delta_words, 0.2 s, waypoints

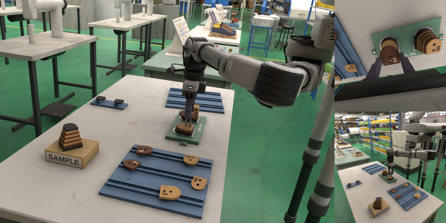R 109 399 955, 0 100 0, 24 0 97, 49. Base. Camera 494, 3 39 92, 100 -8 0

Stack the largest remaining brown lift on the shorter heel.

R down 3 tipaway 0 close 9 B500500500
